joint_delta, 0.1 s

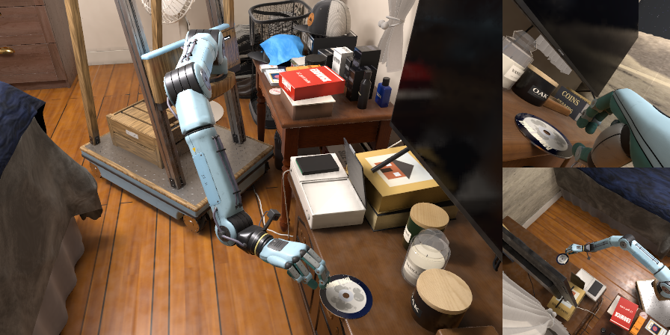R joints 56 78 23 68 -61 -52 16, 1010 -524 43, 79 -4 -61, 61 -3 79, 20, tips 15 30 123, 24 65 125, 6 65 125, -10 40 65, -21 39 59. Torso joints 267. Camera 1222 -1065 778, -48 65 -59, 81 59 0

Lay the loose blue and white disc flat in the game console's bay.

R504588506415450393521492t501507498i499496499m500496498r500500498l500500498
